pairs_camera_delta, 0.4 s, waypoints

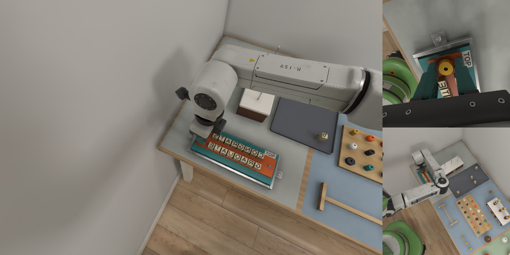R 40 23 546, 0 44 90, 53 -77 37, 31. Base. Head 11 64. Camera 1350, 0 -43 -90

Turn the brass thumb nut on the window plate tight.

position x=+1 y=-6 z=-11 rotation rx=-0.2 ry=+0.0 rz=+0.0 | base forward=+0 left=+0 turn_left=+0.0 | head pan=+0.2 tilt=-0.1
